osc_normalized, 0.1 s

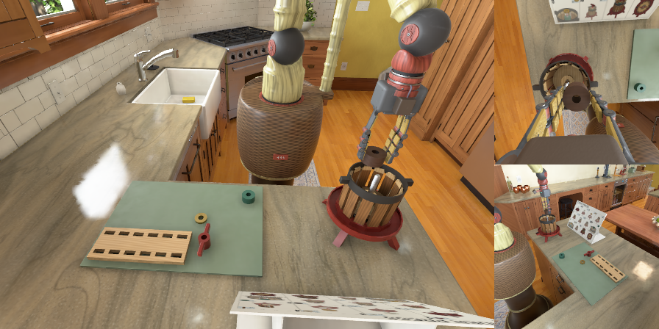R 492 198 283, 1 -1 -100, -4 -100 1, 54. Base. Camera 1028 -127 653, -79 -1 -62, -2 100 1

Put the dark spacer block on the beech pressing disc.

[0.001, 0.047, -0.061, -0.004, 0.003, 0.000, 0.35, 0.000, 0.000, 0.000]
